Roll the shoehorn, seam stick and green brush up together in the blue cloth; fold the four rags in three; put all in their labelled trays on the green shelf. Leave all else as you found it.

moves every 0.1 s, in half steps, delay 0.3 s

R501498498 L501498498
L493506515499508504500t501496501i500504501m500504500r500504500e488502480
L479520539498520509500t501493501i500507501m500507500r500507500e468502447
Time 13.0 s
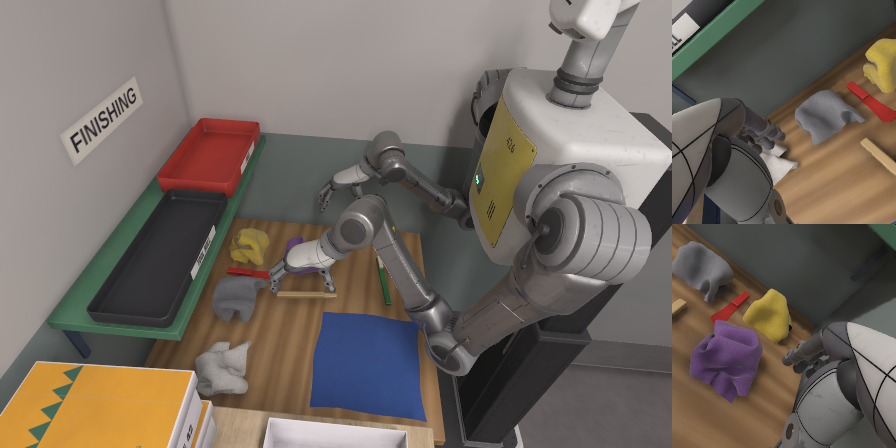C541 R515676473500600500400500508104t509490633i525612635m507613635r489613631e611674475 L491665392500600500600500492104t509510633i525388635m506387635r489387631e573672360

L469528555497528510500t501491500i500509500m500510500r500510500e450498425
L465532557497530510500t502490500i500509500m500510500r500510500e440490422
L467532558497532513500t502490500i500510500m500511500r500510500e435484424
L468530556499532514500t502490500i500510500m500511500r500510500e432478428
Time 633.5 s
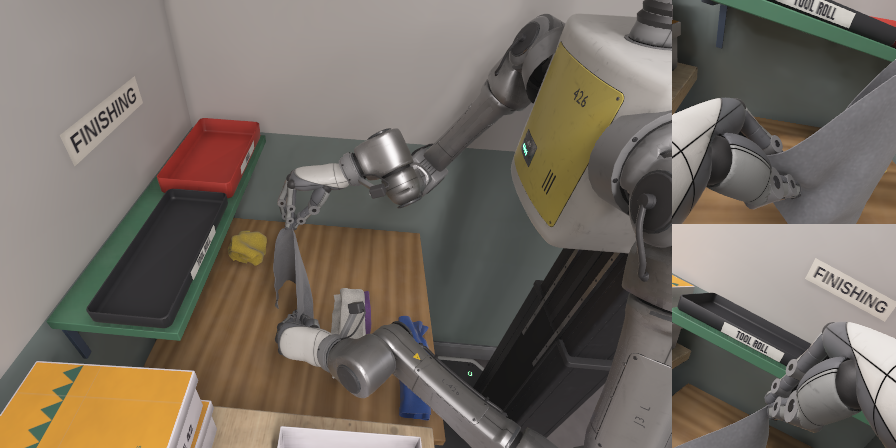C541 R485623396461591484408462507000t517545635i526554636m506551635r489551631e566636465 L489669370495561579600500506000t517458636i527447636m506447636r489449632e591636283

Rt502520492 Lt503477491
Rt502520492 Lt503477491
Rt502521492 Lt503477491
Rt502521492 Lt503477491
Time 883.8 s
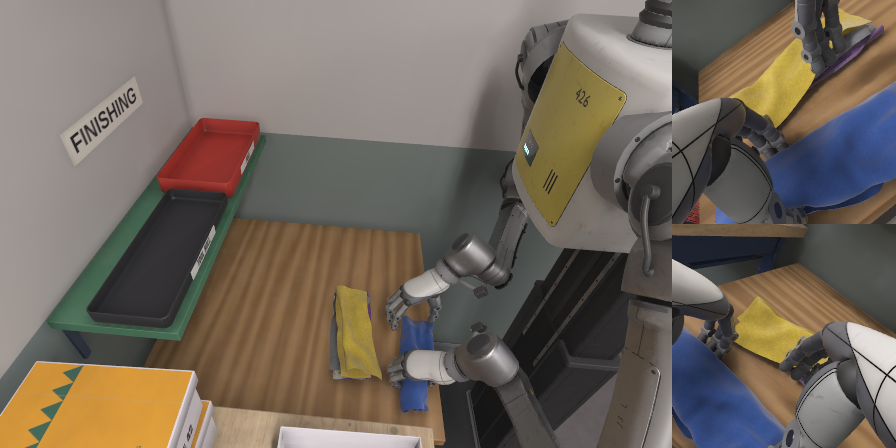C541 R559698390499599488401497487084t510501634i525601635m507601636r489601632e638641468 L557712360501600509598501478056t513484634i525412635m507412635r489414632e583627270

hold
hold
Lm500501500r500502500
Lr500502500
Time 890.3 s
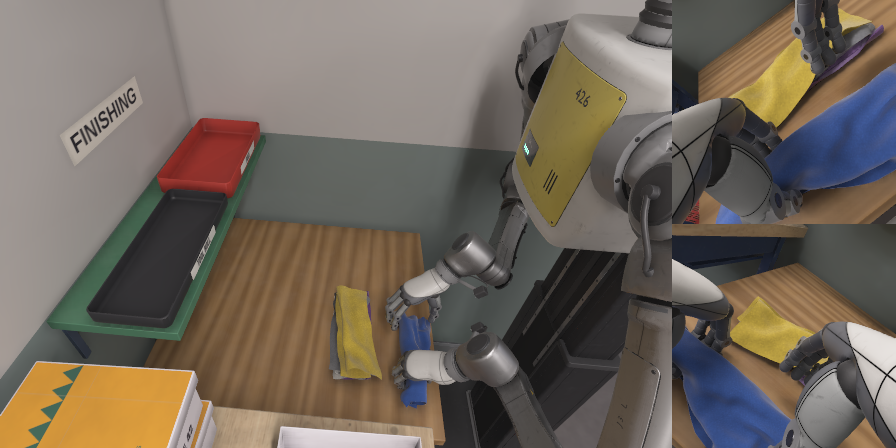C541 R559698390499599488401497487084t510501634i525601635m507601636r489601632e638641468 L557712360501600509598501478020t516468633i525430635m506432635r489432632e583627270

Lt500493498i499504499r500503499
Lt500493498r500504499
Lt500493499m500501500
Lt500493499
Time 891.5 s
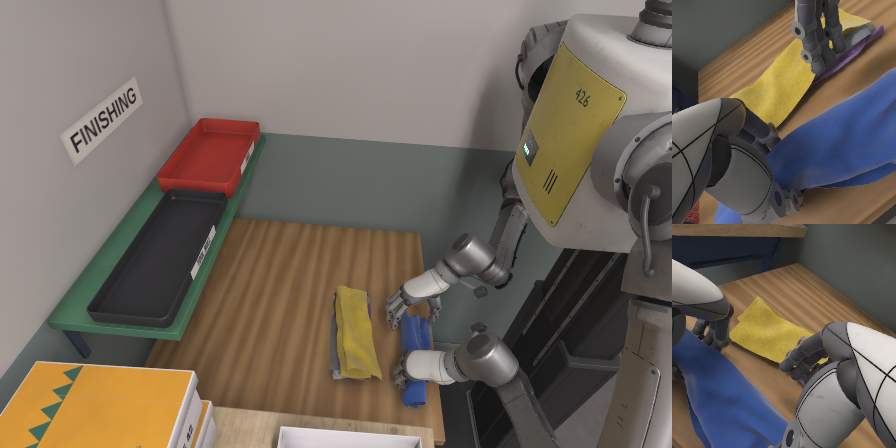C541 R559698390499599488401497487084t510501634i525601635m507601636r489601632e638641468 L557712360501600509598501478018t516467634i525431635m506435635r489434632e583627270

hold
hold
Lt501494499i500503499
Lt501490498i500506499m500502500
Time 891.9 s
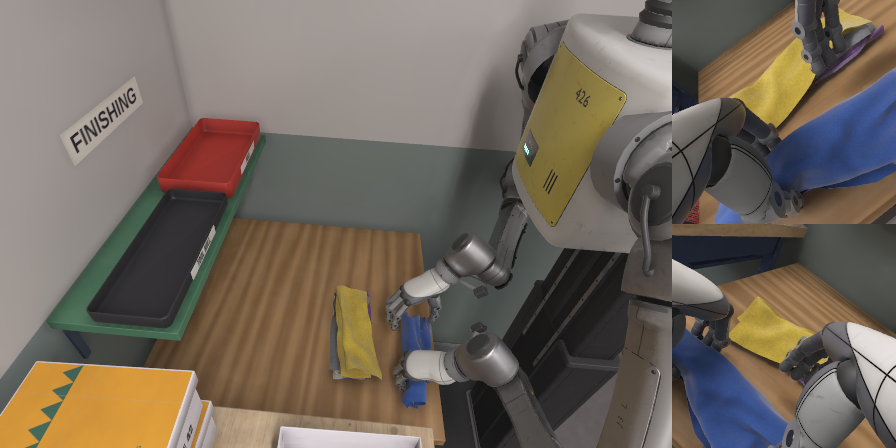C541 R559698390499599488401497487084t510501634i525601635m507601636r489601632e638641468 L557712360501600509598501478019t515469635i525431636m506435635r489436632e583627270

Lt501490498
L500500500499500502500t501490498r500503499
Lt501490497i499506498m500502499r500504499
L502498501t501490497
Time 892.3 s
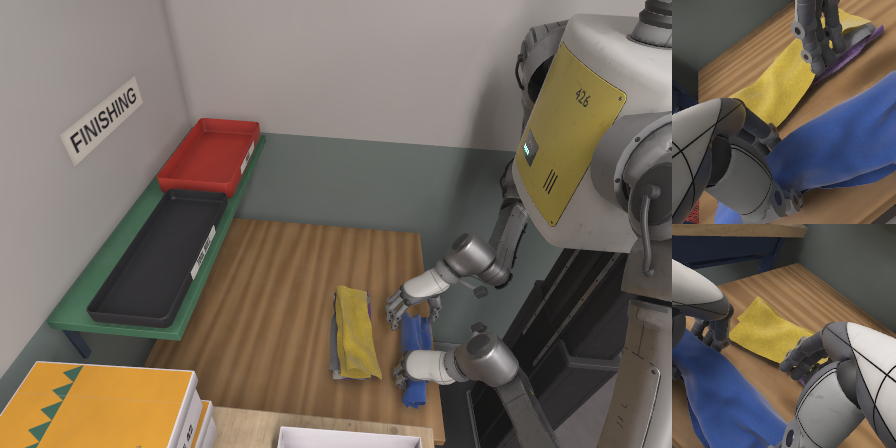C541 R559698390499599488401497487084t510501634i525601635m507601636r489601632e638641468 L557712360501600509598501478018t515468634i525432636m506435635r489436633e583627270

Lt501490497
Lt501490498m500501500
Lt501490498
Lt501490498
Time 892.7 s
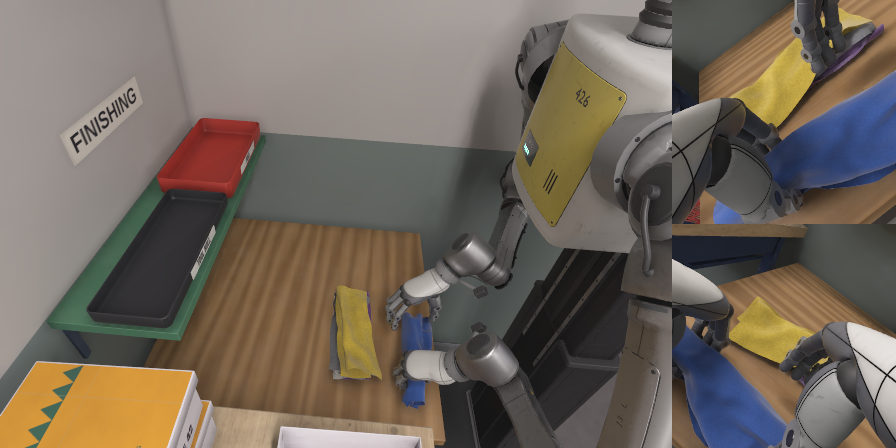C541 R559698390499599488401497487084t510501634i525601635m507601636r489601632e638641468 L557712360501600509598501478016t516467634i525432635m506437634r489437632e583627270

Lt501490498
Lt501490498
Lt501490498
Lt501490498
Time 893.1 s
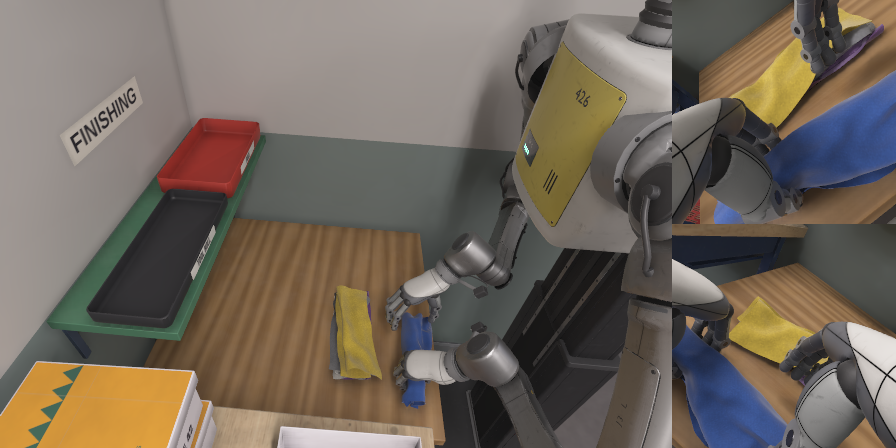C541 R559698390499599488401497487084t510501634i525601635m507601636r489601632e638641468 L557712360501600509598501478016t516467634i525432635m506437635r489437632e583627270

hold
Lt501490497
Lt501490497i499507498
Lt501490497
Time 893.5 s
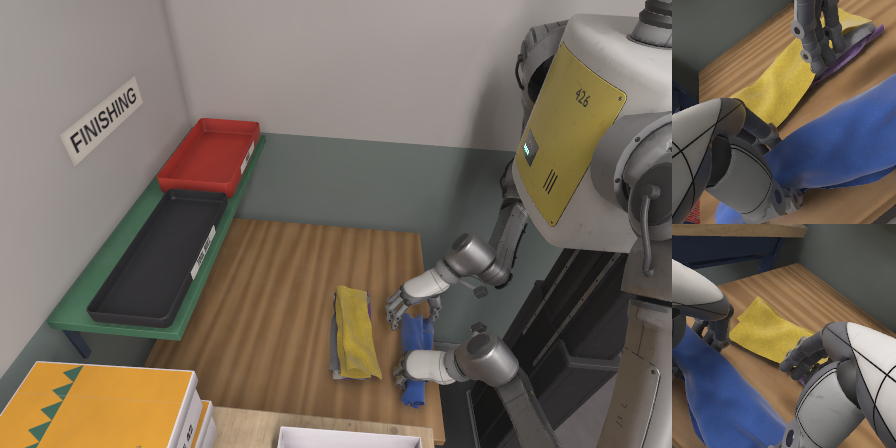C541 R559698390499599488401497487084t510501634i525601635m507601636r489601632e638641468 L557712360501600509598501478016t516467635i525432635m506437635r489437632e583627270

Lt501490498
Lt501490498
Lt501490498
Lt501490498
Lt501490498
hold
Lt501490497
Lt501490497m500501500r500503499
Lt501490497
Lt501490498
L502496501t501490498
L500492503t501490498
L502490501t501490497
L500488500t501490497
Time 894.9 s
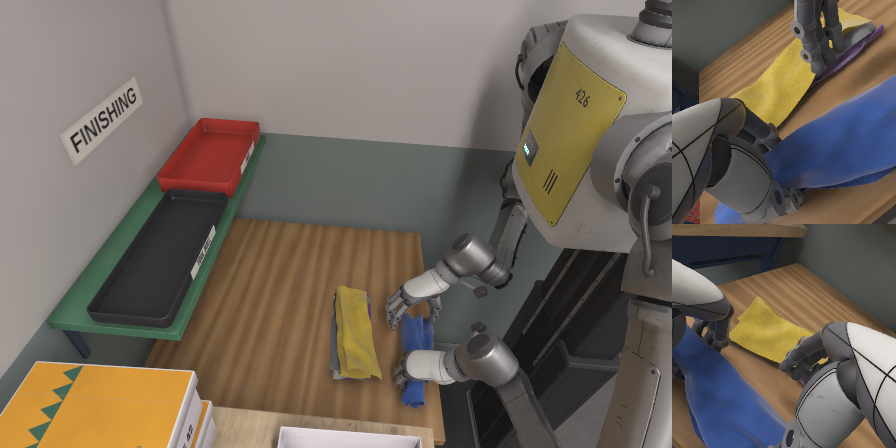C541 R559698390499599488401497487084t510501634i525601635m507601636r489601632e638641468 L557712360501600508598501478016t516467634i525432635m506437635r488437632e583627270

L500488500t501490497
L502488501t501490498
L502488501t501490498
L502488501t501490498
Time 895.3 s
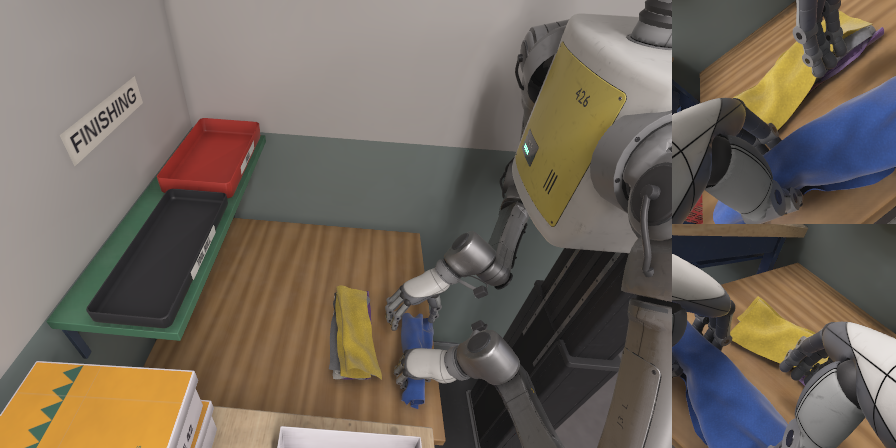C541 R559698390499599488401497487084t510501634i525601635m507601636r489601632e638641468 L557710360501600508598501478016t516466634i525432635m506437635r488438632e583627270

L500488503t501490497
L502490501t501490497
L502492501t501490497
L502494501t501490498
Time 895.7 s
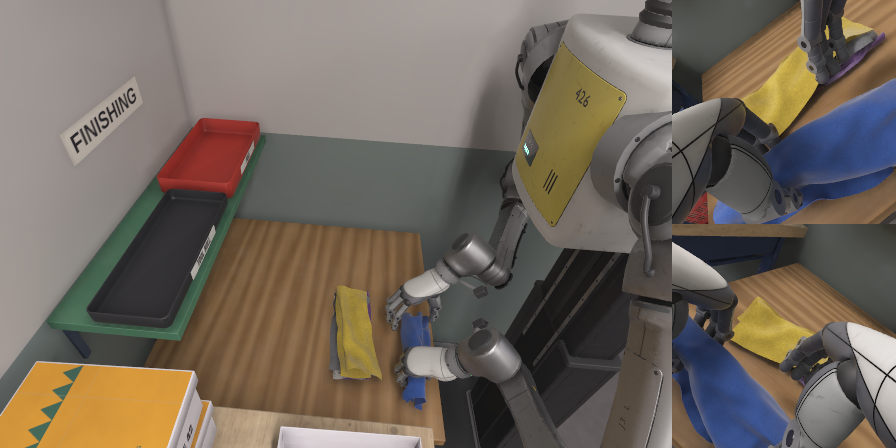C541 R559698390499599488401497487084t510501634i525601635m507601636r489601632e638641468 L557708360501600508598501478016t516466635i525432635m506437635r488438632e583626269

Lt501490498
Lt501490498
Lt501490497
Lt501490497
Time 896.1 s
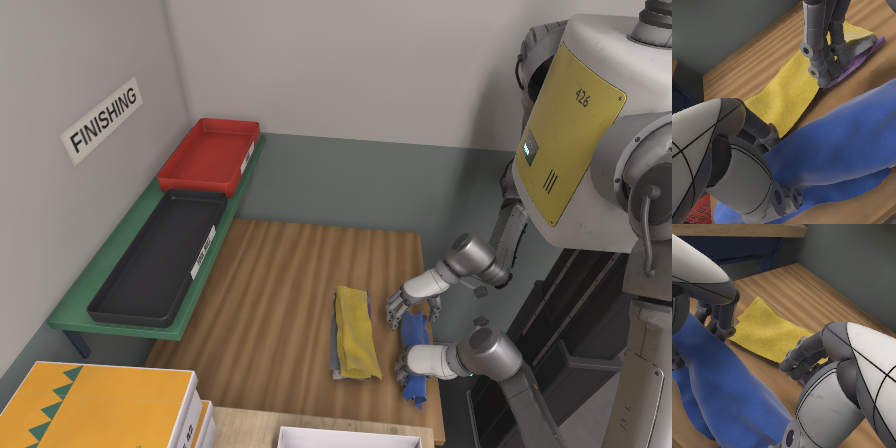C541 R559698390499599488401497487084t510501634i525601635m507601636r489601632e638641468 L557706361501600508598501478015t516466634i525432635m506437635r488438632e583626269

L502496501t501490497
L502490501t501490498e491496498
L500484500t501490498
L499484502t501490498
L499484502t501490498
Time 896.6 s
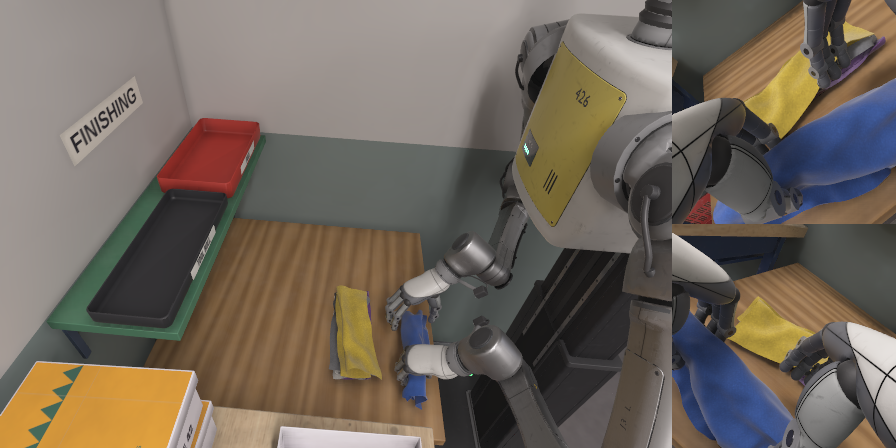C541 R559698390499599488401497487084t510501634i525601635m507601636r489601632e638641468 L557706361501600508598501478015t516466634i525432635m506437635r488438632e583626269

L500484503t501490497
L500484500t501490497
L500484500t501490497
L502484501t501490498
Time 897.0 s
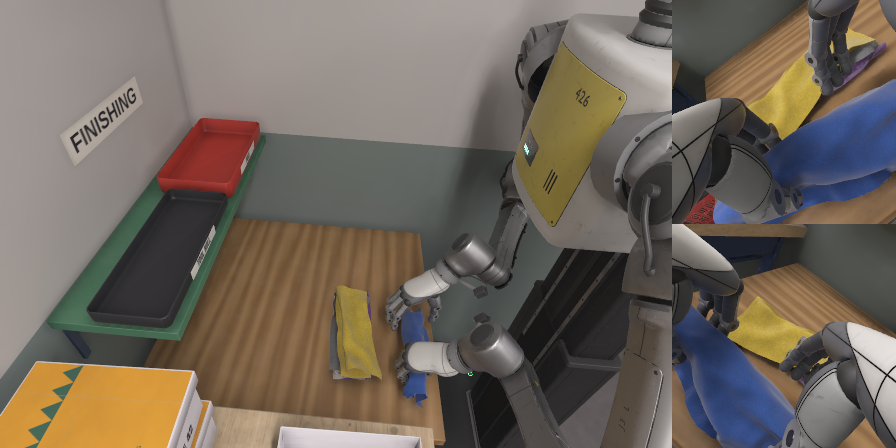C541 R559698390499599488401497487084t510501634i525601635m507601636r489601632e638641468 L557703361501600509598501478015t516466635i525432635m506437635r488438632e582625268

L502484501t501490498
L502484501t501490498
L499484502t501490497
L499484502t501490497
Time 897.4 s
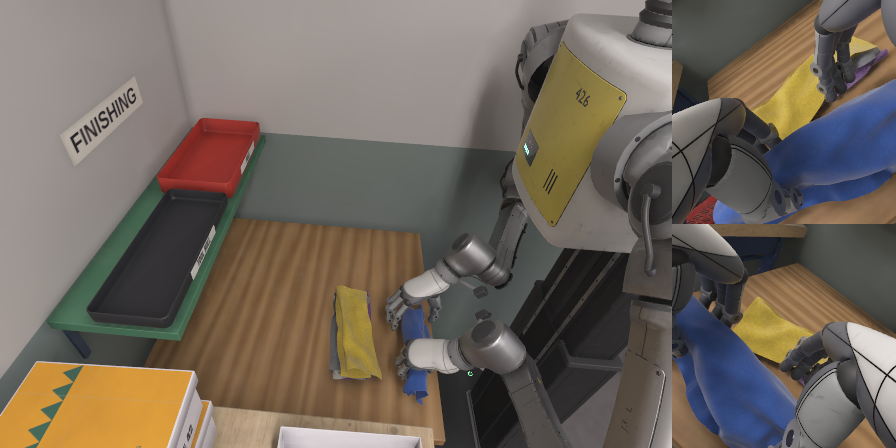C541 R559698390499599488401497487084t510501634i525601635m507601636r489601632e638641468 L557700361501600508598501478015t516466634i525432635m506438635r488438632e582624267

L500484503t501490497
L502486501t501490498
Lt501490498
Lt501490498
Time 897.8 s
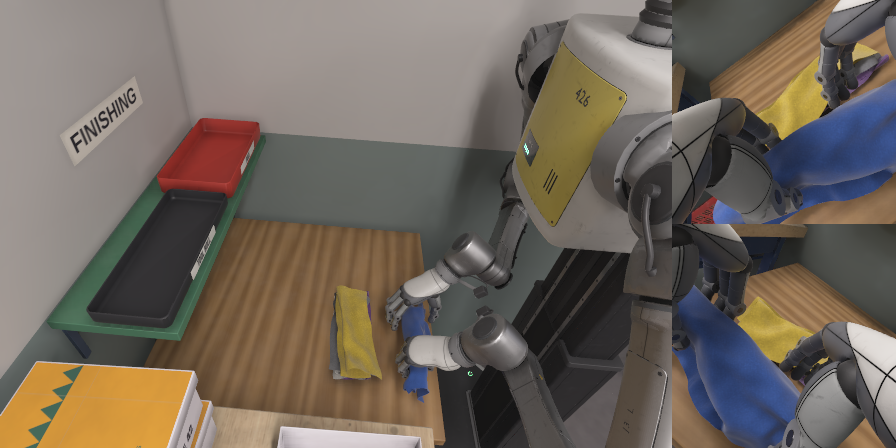C541 R559698390499599488401497487084t510501634i525601635m507601636r489601632e638641468 L556697361501600508598501478015t516466634i525432635m506438635r488438632e581624266

Lt501490497
Lt501490497
Lt501490497
Lt501490498
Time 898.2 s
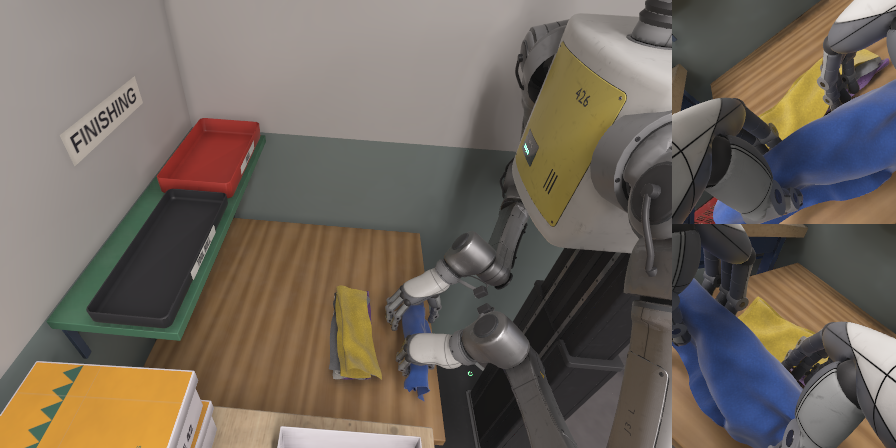C541 R559698390499599488401497487084t510501634i525601635m507601636r489601632e638641468 L556696361501600508598501478015t516466635i525432635m506438635r488438632e582623266

Lt501490498
R502498507500506500500 Lt501490498
R504498518500514500500e517496495 Lt501490497
R505498527500522500500e525494491 Lt501490497
R503498528499524502500 Lt501490497
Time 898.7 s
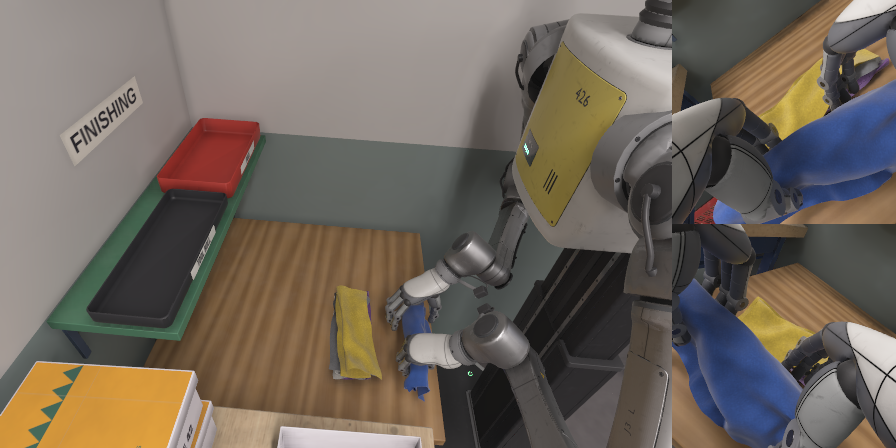C541 R559698390499599488401497487084t510501634i525601635m507601636r489601632e638641468 L556696361501600508598501478015t516466635i525432635m506438635r488438632e582623266

R502496527500524503500 Lt501490498
R503496528502524501500 Lt501490498
R503496528500524500500 Lt501490498
R502496527499524502500 Lt501490497
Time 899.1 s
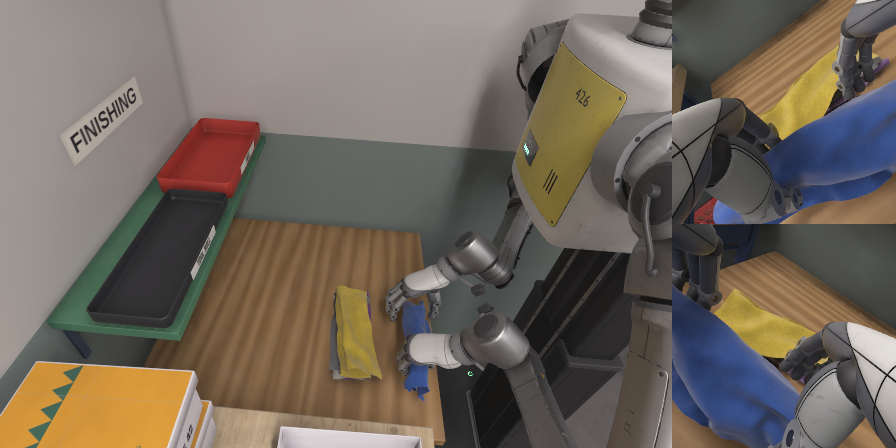C541 R559697395497599487400497502084t510501634i525601635m507601636r489601632e643640467 L556696361501600508598501478015t516466634i525432635m506438635r488438632e582623266

R501496528500524503500 Lt501490497
R502494530499524502500 Lt501490497
R501494531498522503500e519492492 Lt501490498
R499492530498522503500e517494495 Lt501490498
